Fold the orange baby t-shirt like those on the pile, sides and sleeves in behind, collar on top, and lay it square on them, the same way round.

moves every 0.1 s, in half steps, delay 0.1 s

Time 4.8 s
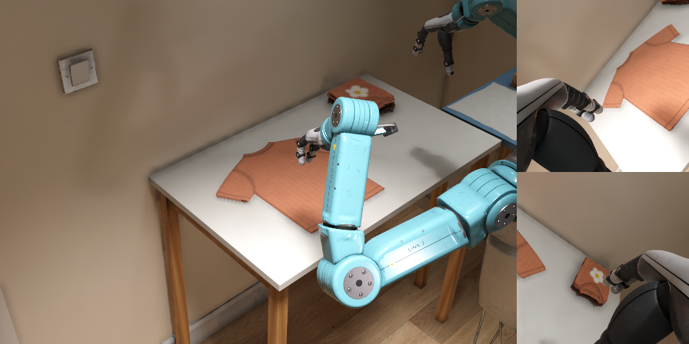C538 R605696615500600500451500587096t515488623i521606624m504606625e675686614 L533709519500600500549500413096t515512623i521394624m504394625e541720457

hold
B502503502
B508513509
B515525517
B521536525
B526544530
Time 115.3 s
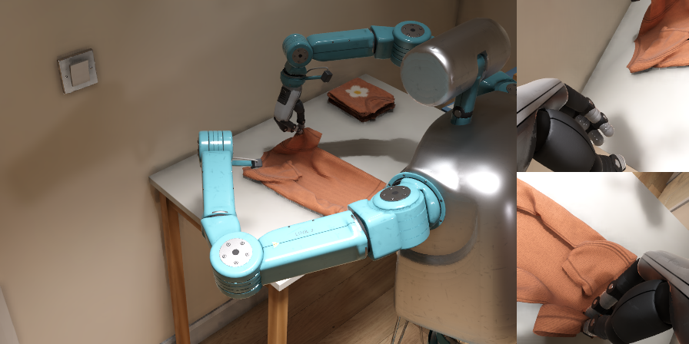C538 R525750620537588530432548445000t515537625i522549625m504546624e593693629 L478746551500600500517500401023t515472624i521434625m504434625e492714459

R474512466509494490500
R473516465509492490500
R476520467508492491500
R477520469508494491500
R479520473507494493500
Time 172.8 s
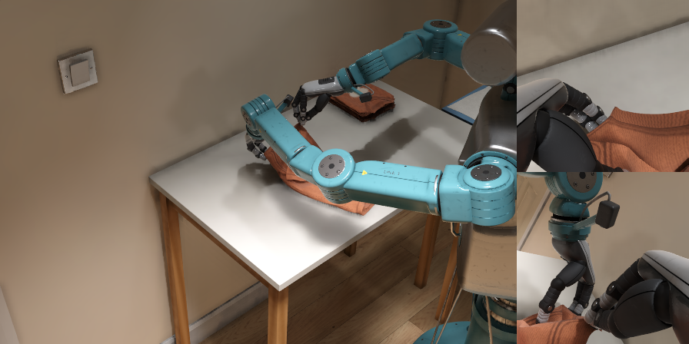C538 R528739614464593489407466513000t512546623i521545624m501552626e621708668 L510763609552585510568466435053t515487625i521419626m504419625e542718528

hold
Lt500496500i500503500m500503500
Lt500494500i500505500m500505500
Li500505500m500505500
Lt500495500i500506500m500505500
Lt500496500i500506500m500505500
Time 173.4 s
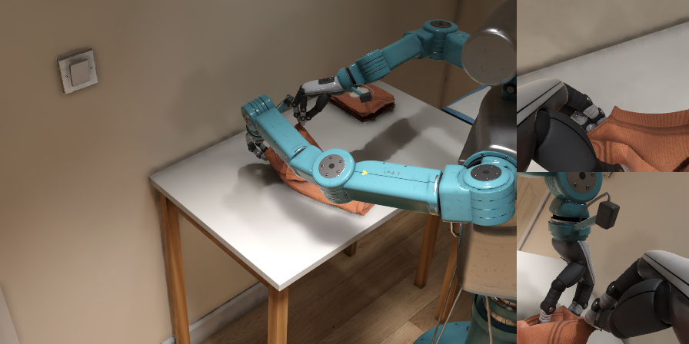C538 R528739614464593489407466513000t512546623i521545624m501552626e621708668 L510763609552585510568466435043t515482625i521424626m504424625e542718528

Lt500496500i500506500m500505500
Lt500495500i500506500m500505500
Lt500495500i500506500m500505500
Lt500495500i500506500m500505500
Lt500494500i500506500m500505500
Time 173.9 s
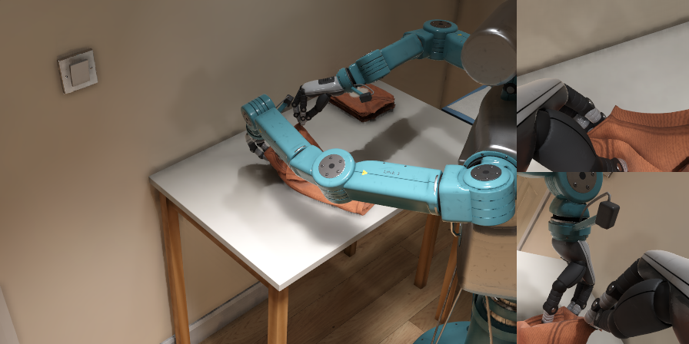C538 R528739614464593489407466513000t512546623i521545624m501552626e621708668 L510763609552585510568466435028t515475625i521434626m504432625e542718528

Lt500494500i500507500m500505500
Lt500494500i500507500m500505500
Lt500494500i500507500m500505500
Lt500494499i500507499m500505500
L501500497t500494499i500507499m500505500
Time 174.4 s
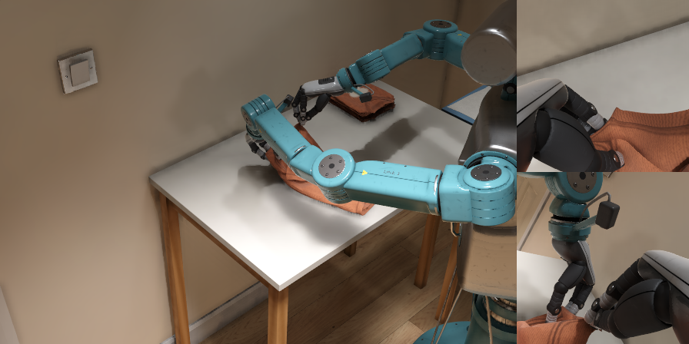C538 R528739614464593489407466513000t512546623i521545624m501552626e621708668 L510763609552585510568466435010t515467625i521444626m504439625e542718528

Lt500495500i500506500m500505500
L502500499t500496500i500505500m500505500
Lt500495500i500506499m500505500
L502500499t500493499m500506499
L501498497t500497499i500503499m500506500
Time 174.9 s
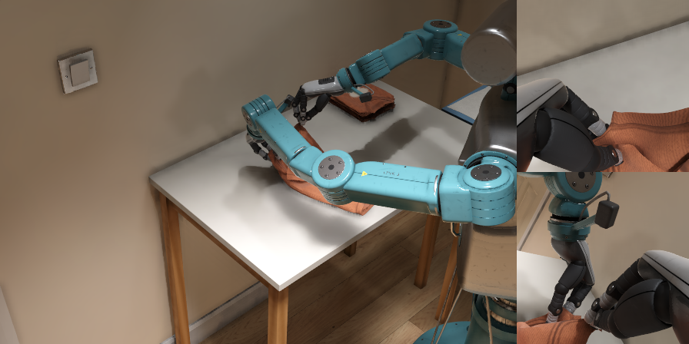C538 R528739614464593489407466513000t512546623i521545624m501552626e621708668 L510763609552585510568466435002t515464626i521449626m504446626e542719528

Lt500497499m500506500
Lt501488496i499507497m500503498
L502500499t502472490i498516493m501506495
Lt505460480i497525487m501511492
Lt506457477i497529485m501513492
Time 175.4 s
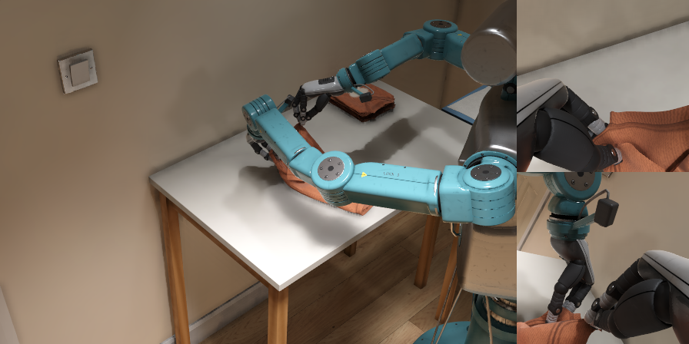C538 R528739614464593489407466513000t512546623i521545624m501552626e621708668 L510762609552585510568466435000t515463625i521449626m504449626e541719527

hold
hold
L502498499
hold
hold
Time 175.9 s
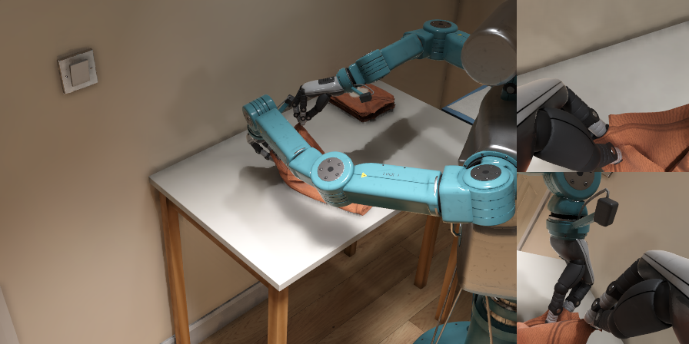C538 R528739614464593489407466513000t512546623i521545624m501552626e621708668 L511762608552585510568466435000t515463625i522449626m505450625e541719526

hold
L499496496501500504500
L499492491503500508500e487500470
L500488486504500509500
L500484483503502512500
L501482480504502517500
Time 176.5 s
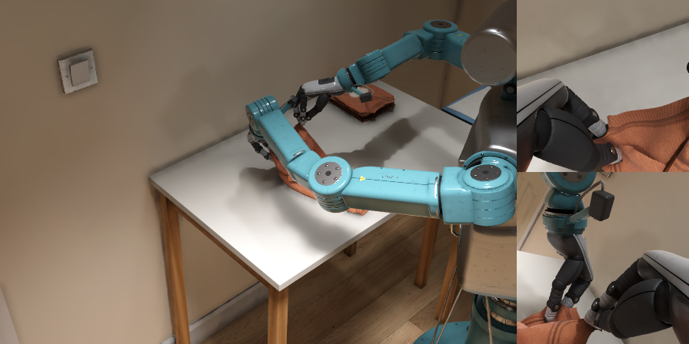C538 R528739614464593489407466513000t512546623i521545624m501552626e621708668 L510761607548587512569471434000t515463625i522449626m505450625e539719521

L502480477507502517500
L505478475507502517500
L508476476506502520500
L510476476507502522500
L512478475507502522500
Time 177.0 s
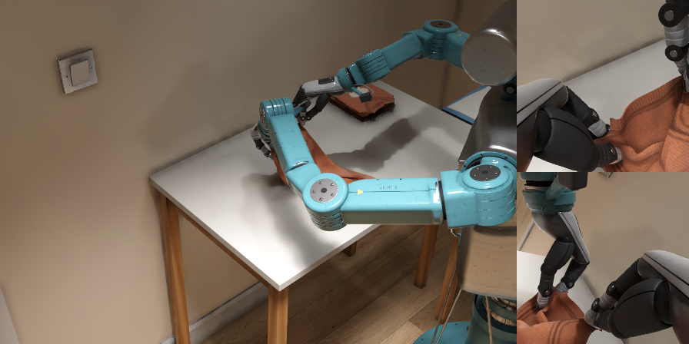C538 R528739614464593489407466513000t512546623i521545624m501552626e621708668 L510756601534593515572484432000t515463625i522449626m505450625e535720508

L515478476508500523500
L516478477511500524500
L517478479511500524500
L517480479510500522500
L518482480510500522500
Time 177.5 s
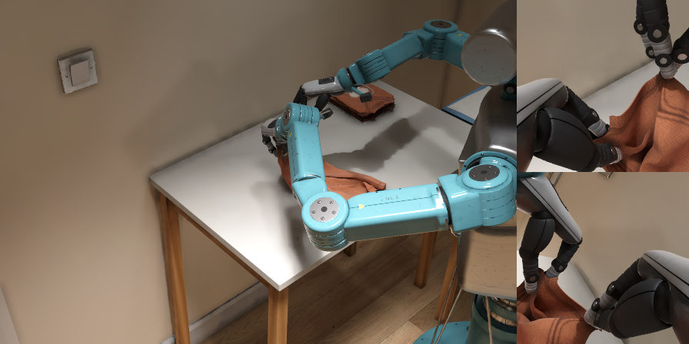C538 R528739614464593489407466513000t512546623i521545624m501552626e621708668 L514749595511596524572509432000t515463625i522449626m505450625e535722495

L517482482511500519500
L514486485508498516500
L512488489506498515500
L513490491506500513500
L510494491504500509500
